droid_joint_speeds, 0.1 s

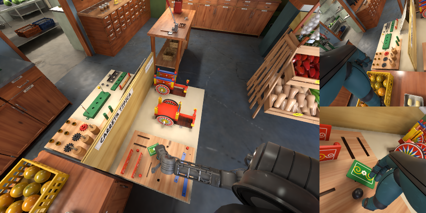R joints -22 15 -24 108 -30 -63 67, 351 -202 942, 0 0 -100, 87 -49 0, 49, tips 15 14 125, 23 78 126, 6 78 125, -10 41 66. L joints 37 78 6 113 98 -97 2, 420 401 1542, 0 0 -100, -88 47 0, 96, tips 15 12 123, 21 -106 124, 4 -106 125, -13 -107 122. Torso joints 730. Base. Head -48 55. Camera 209 -53 1804, 39 -43 -81, -74 -67 0

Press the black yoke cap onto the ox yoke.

[0.06, -0.03, -0.07, -0.20, -0.04, 0.18, 0.00, 0.53, 0.000, 0.000, 0.000, 0.000, 0.000, 0.000, 0.000, 0.000, 0.000, 0.000, 0.000, 0.000, 0.02, 0.00, -0.01, -0.01, 0.00, 0.00, -0.01, 0.00, 0.000, 0.000, 0.000, 0.000, 0.000, 0.000, 0.000, 0.000, 0.000, 0.000, 0.000, 0.000, 0.001, 0.000, 0.000, 0.00, 0.00, 0.00]
